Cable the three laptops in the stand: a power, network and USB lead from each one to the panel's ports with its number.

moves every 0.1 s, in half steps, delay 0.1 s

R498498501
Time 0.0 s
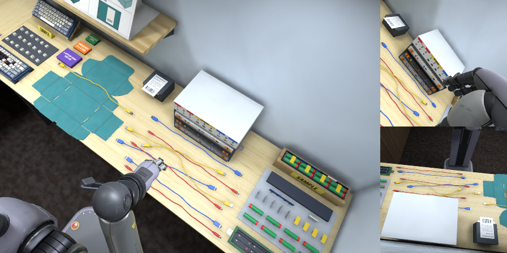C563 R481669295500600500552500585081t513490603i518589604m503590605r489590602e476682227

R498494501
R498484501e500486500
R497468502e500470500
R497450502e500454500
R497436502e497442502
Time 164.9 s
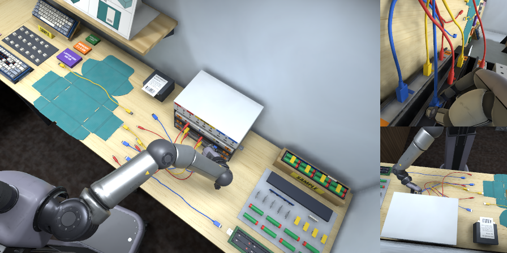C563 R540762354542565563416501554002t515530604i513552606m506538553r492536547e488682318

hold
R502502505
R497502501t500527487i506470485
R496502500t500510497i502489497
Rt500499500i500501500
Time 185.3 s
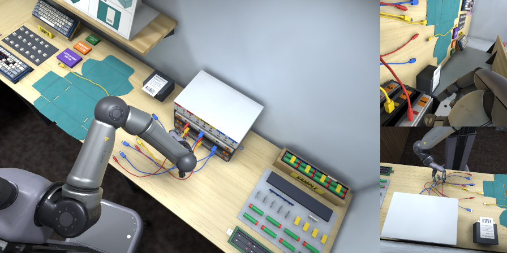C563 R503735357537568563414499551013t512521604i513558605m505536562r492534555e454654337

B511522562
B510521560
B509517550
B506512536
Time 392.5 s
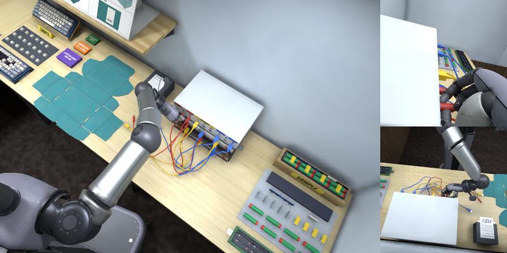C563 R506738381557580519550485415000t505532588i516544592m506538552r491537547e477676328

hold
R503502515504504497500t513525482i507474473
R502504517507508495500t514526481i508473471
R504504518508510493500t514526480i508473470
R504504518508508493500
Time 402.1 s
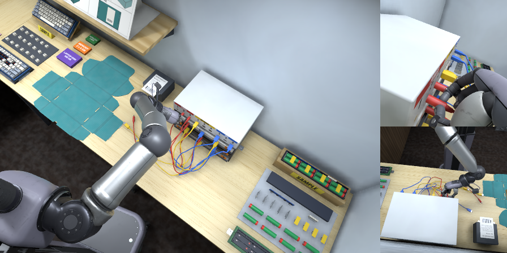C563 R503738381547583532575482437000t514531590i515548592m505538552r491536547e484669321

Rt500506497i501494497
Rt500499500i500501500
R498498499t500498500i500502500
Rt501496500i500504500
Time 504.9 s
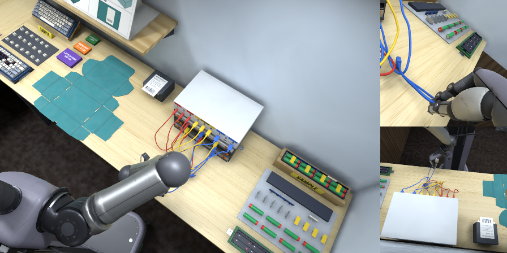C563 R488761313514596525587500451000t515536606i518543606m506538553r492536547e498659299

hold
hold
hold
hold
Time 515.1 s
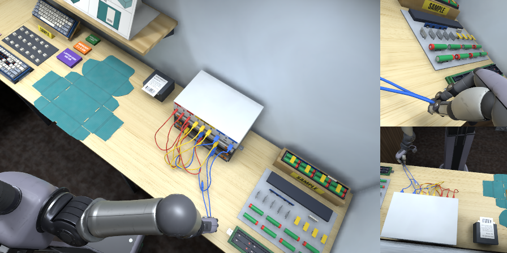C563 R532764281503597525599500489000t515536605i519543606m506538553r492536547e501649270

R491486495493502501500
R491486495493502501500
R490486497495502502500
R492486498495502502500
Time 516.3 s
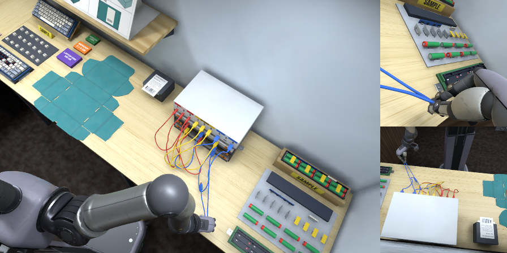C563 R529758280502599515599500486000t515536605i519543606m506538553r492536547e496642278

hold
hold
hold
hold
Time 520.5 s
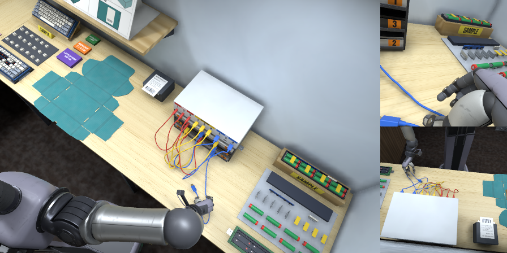C563 R528767303494587550599501511015t513520605i513558606m506537562r492534555e504658264

R477522513524462506500e511544481
R477522513524464506500
R477520513523466508500
R480516512519470506500
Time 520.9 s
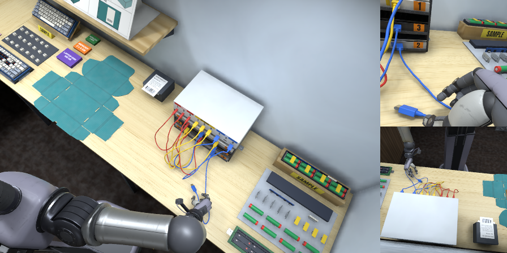C563 R524771305478578559594501533015t513520605i513558606m506537562r492534555e506665261

R484512507513476505500
R490508506508486502500
hold
hold
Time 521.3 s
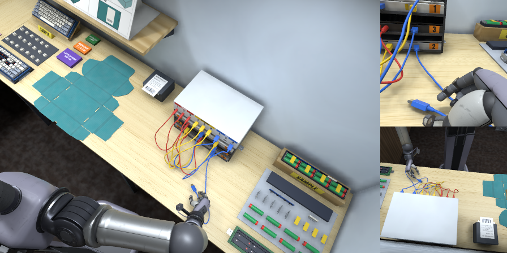C563 R521773307468573561589501545015t513520605i513558606m506537562r492534555e506670257

hold
hold
R500500504496500507500t500503499i500497499
R500504512492500514500t500507499i500493499m500500499r500500499
R503506520489500524500t500502500i500498500m500500501r500499500
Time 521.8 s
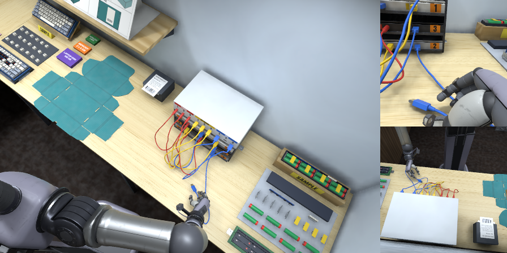C563 R521773307467572561589503545013t513521604i513557605m506537562r492534555e506671257

R504510525486500529500t500504499i500496499m500499500
R506510526483500534500t500501500i500499500m500500501r500500501
R507512524482500533500t500502500i500497500
R508510523482500529500t500505499i501494499m500500498r500501498
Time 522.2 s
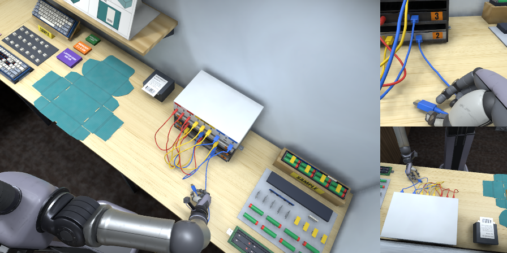C563 R521775311454570555587521545007t513525604i513553605m506536562r492534555e507671259

R505510519485502524500t500500501i500500501m499500500r499500500
R503510515490502518500r500500501
R501510510493500512500i499504501m500500501r500500501
R500510504
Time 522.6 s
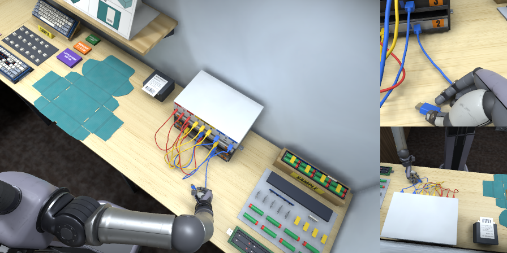C563 R522777314445567550583536542006t513526605i513552606m505537562r491534555e507671262

R499512502
hold
hold
hold
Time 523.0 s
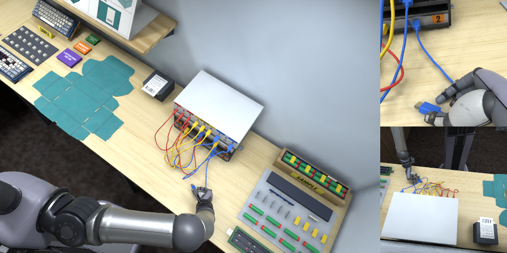C563 R522779314444567549582538542008t513524605i513553605m505537562r492534555e508673263

Rt499501499
hold
hold
hold
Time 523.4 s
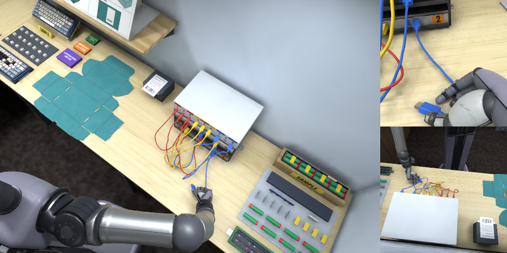C563 R522779314444567549582538542008t513524605i513553605m505537562r492534555e508673263

R495502497506500489500
R489502496512500479500t499502499i500502500
R485504494516500470500
R482504495516500468500t499502500
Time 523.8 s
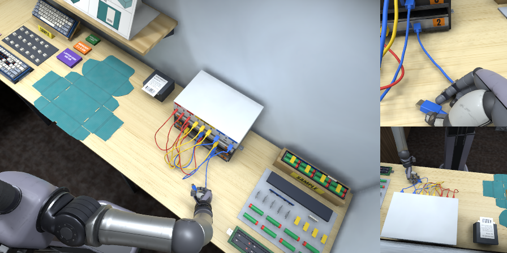C563 R522779314448568552585531543007t513525604i513553605m505537562r492534555e507674260

R484504496517500466500t499500500
R487506495517500466500t500503499i500495499m500500499r500500499
R490506497514500471500t501507498i501491498m500500497r500500497
R493504496510500478500t502509498i502489497
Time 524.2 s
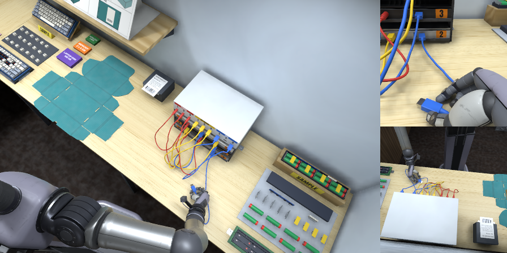C563 R520780313462571559588510546006t512526604i513553605m506537562r492534555e506678254

R495502497505500487500i501491497m500500497
Rt501509497i501491497m500500497r500500498
Rt500508498r500500498
Rt500506498i501493498m500500497r500500498
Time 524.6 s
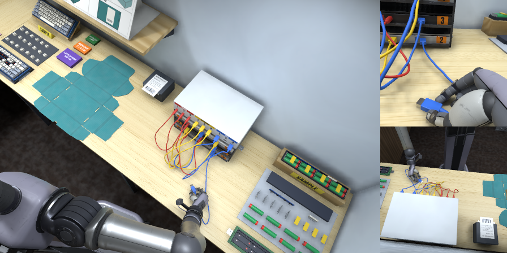C563 R520780313467572561589502546004t513527604i513551605m506537557r492534551e506680252

Rt500505499i501494499r500500498
Rt499504499i500495499m500500497r500500498
Rt499503499i500496499m500501498r500501498
R497502501t499502500i500498499m500501500r500501499
Rt499501500m500500502r500501501
R498504499t499500500i500499500m500499503r500500502
R498506499m500499503r500499503
hold
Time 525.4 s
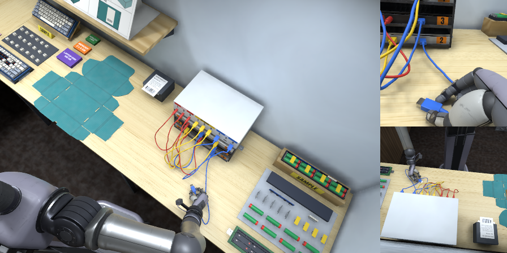C563 R520780313467572561589501546005t513527604i513552605m506537556r492535549e506680252

R498508499i500499500m500500502
Rr500500501
Rt499500500r500500501
Rm500500501
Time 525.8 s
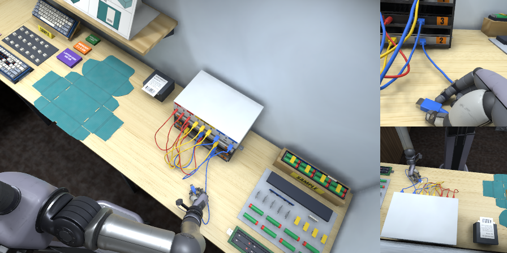C563 R520780313467572561589501546005t513526604i514552605m506536559r492534552e506680252

Ri499500500r500500501
hold
R496506498t498500500m500500501r500500501
hold
R496504498t498502500i500499500
Rt499506498i501495498
Rt499511497i501490497m500500498r500500498
Rt499513496i502488496m500500497
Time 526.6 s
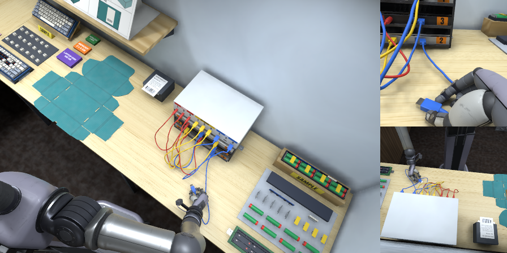C563 R520780313467572561589501546005t514527604i514552605m506536560r492534554e506680252

Rr500500498
Ri502487496m500500497r500500498
R497502501r500500498
R497496501
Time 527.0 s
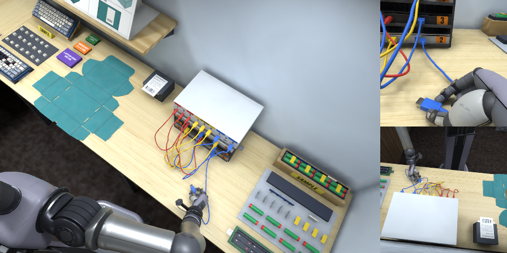C563 R520780313467572561589501546004t514528604i514551605m506536557r492534551e506680252

R499488502t498512496m500500498r500500498
R502476501500502500500
R505468503500504500500t500508498i500491497m500500498r500501498
R509472505500512500500t502504499i500495498m500501499
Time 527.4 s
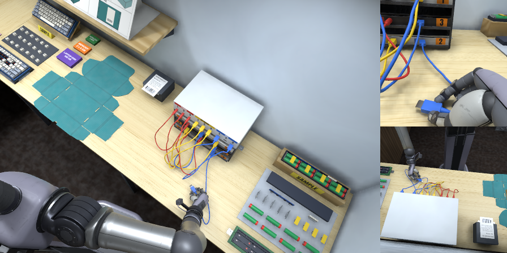C563 R520779313467572561589502546003t510528604i514551605m506537555r492534549e506678253

R513482505501524498500
R521492507501534498500e498500495
R527496508501542498500m500500501e499510490
R529500509501546498500e498516483
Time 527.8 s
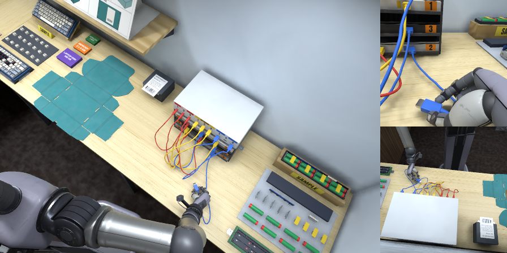C563 R524775314477572565595501533005t511527604i513551605m506537554r492535548e507674256

R529500509499548497500
R529500509499546497500
R530500507498544499500
R524500506500538500500
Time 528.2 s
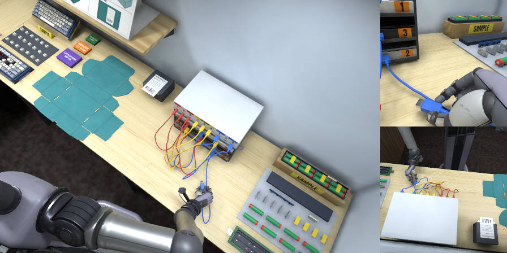C563 R529775315496572569600500506005t511527604i513551605m506537554r492535548e506677253

R518500505500530500500
hold
R504500502
hold
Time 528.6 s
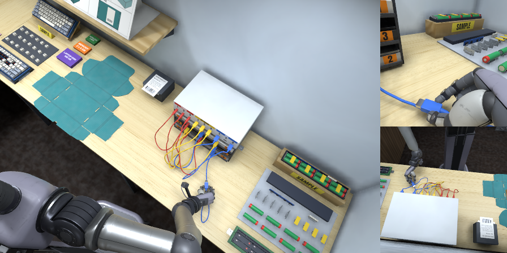C563 R533775316507572569600500491005t511527604i513551605m506537554r492535548e506681251

hold
R499498502
hold
R500500500t502504499i500497499r500500501
R502506501t502503499m500500501r500500502
R504512500m500500502
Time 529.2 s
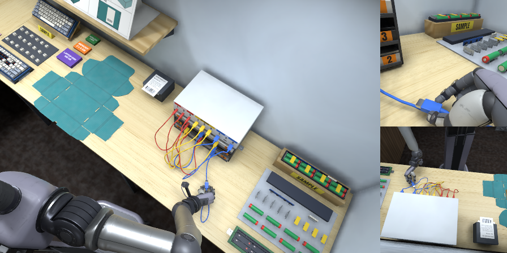C563 R533776316507572569600500490005t512527604i513551605m506537554r492535548e506681251

R504514500r500500502
R503512499t500503499
R500510500
R499508502
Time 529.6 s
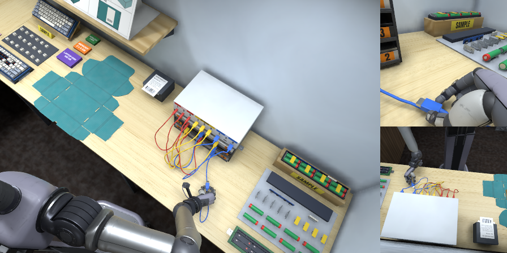C563 R534778316507572569600500490005t513526604i513552605m506537556r492535550e505684250

R499506502
R499506502
hold
hold
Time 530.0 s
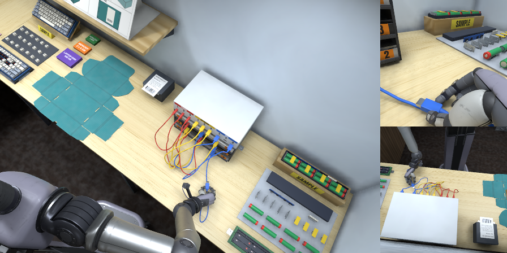C563 R534779316507572569600500490006t512526604i513552605m506537556r492535550e505686248

R498502499
hold
hold
hold
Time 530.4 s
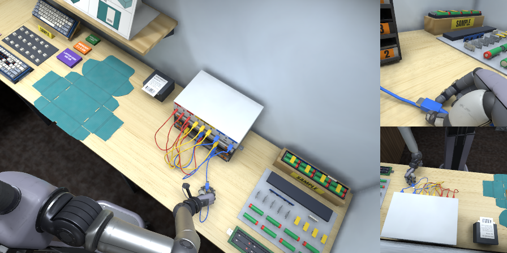C563 R534779316507572569600500490006t513526604i513551605m506537556r492535550e505687248

R499502502t498503500i500498500m499500501
R499504502
Rr500499501
R499504502m500500501
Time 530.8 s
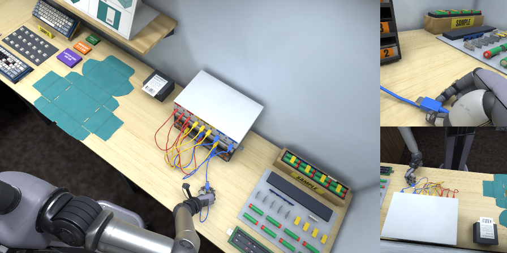C563 R534780316507572569600500490006t513526604i513552605m505537557r492535550e504687248

R499504502t499502499
hold
Rm500500501
Rt498501500r500500501
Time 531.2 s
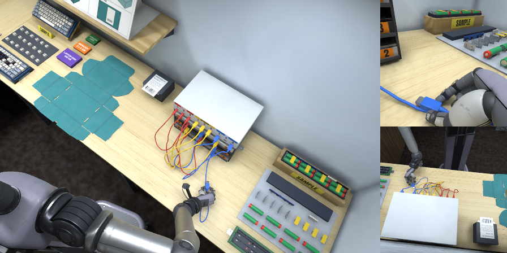C563 R534780316507572569600500490006t513527604i513552605m505537558r492534551e504688248

hold
hold
R499500502t498504499i501495499
R499498502t500505499m500500499r500500499
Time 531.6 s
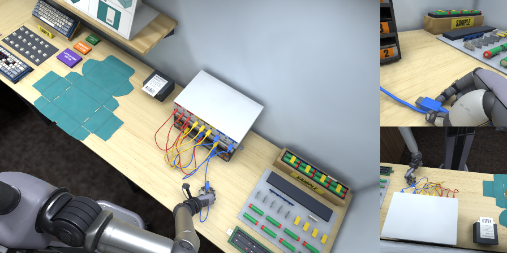C563 R534780316507572569600500490006t513526604i513552605m505537558r492534552e504688248

R499492502i501494498m500500498r500501498
R499486502
R497476501t500504499i500496499
R497472501
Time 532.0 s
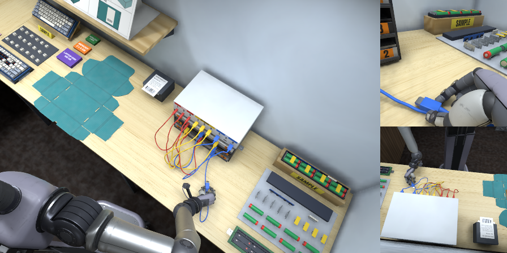C563 R534779316507572569600500490005t513526604i513551605m505537557r492535551e505686248

R497478501
Rm500500501
hold
hold
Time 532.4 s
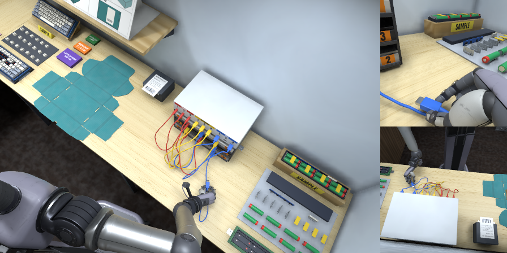C563 R534776316507572569600500490005t513526604i513552605m505537556r492535550e506681251

hold
Rt500507498i501492497m500500499
R499494502498502499500t501509498i502490497m500500498r500500498
R499480497493506501500
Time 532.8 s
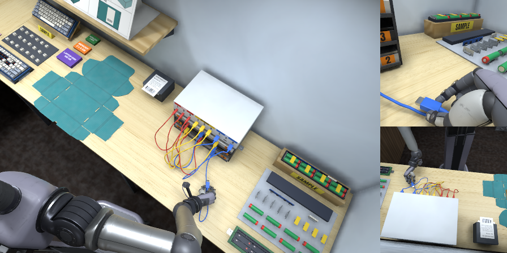C563 R534776316507572569600500490005t513527604i513551605m505537557r492535550e506681251

R499460493485510503500m500500498
R501438487477516505500t501510497m500500498r500501498
R500422484469522506500
R498410487468526505500t501511497m500501498e476370576
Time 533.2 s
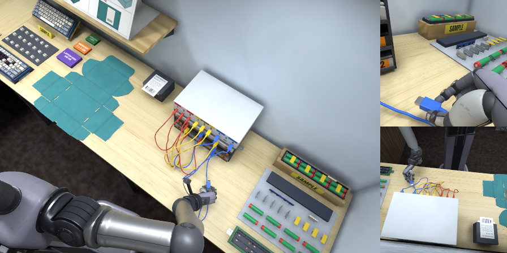C563 R535769314510578562599501484004t513527604i514551605m505537554r492536548e507672257

R495404493470528504500t501512496i501488496
R492398502480528503500t502514495i502486495
R488394514489530503500t502516494i502484494e440388567
R486396529497532501500t502518493i503482492e431396576
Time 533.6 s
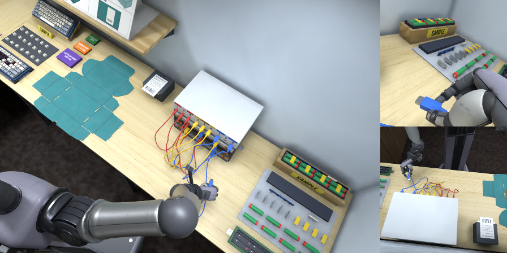C563 R534753313516587547595499469004t513528604i513551605m505538553r492536547e502651269

R488402543504534497500t502520492i503480491e429414575
R489418562511532492500t502516494i503483493e447444560
R493434574520530488500t501510497i501489497
R502454579524526486500t503509497i496490496
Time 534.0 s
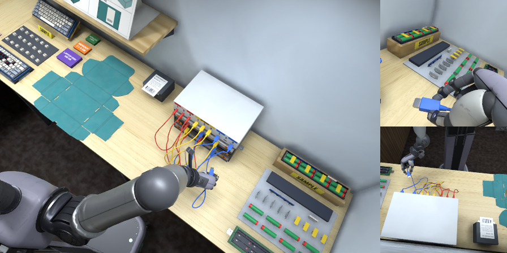C563 R533738320527585546587499451003t511528604i517550605m505538553r492536547e491636281

R511470579522520485500t504508498i500491497
R519486577518512487500
R526498574515506490500
R530506567511502492500
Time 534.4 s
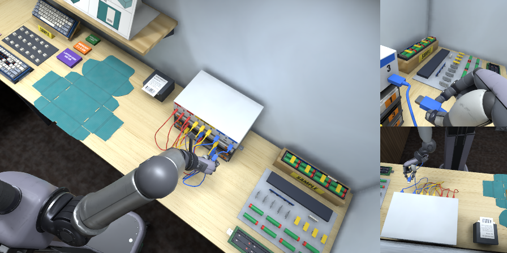C563 R536733334538576552581499442005t514527604i513551605m505538553r492536547e490637287

R528510557510500494500
R518508537
hold
R502498505
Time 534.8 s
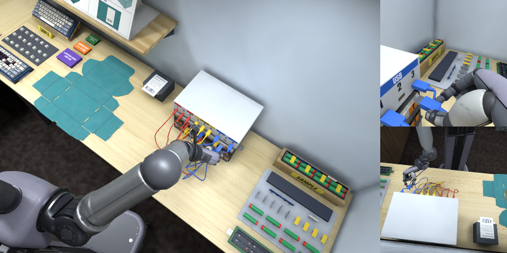C563 R540735343541572556581499441005t514527604i513551605m505538553r492536547e492642293

hold
hold
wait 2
Rt500509497
R496498498
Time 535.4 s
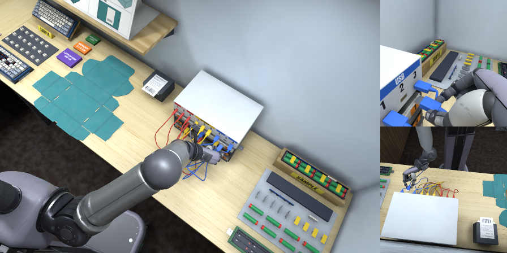C563 R540734343541572556581499442005t514527604i513551605m505538553r492536547e492642293

hold
hold
hold
hold
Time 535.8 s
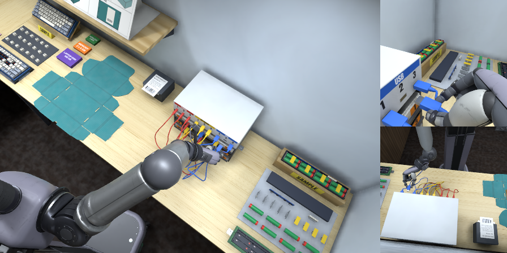C563 R540734343541572556581499442005t513527604i513551605m505538553r492536547e492642293

R502502508496500498500
R506506517492498498500
R509506521492498498500
R508506518494500499500
R507502516
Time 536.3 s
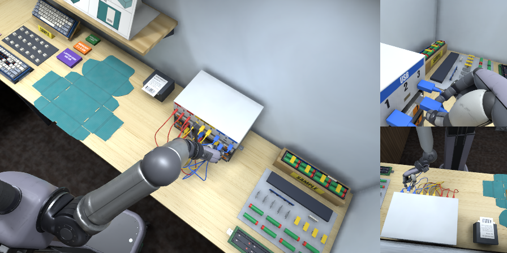C563 R541735345541574554582497442005t513527604i513551605m505538553r492536547e491643296

R507500513
R504498509
hold
hold
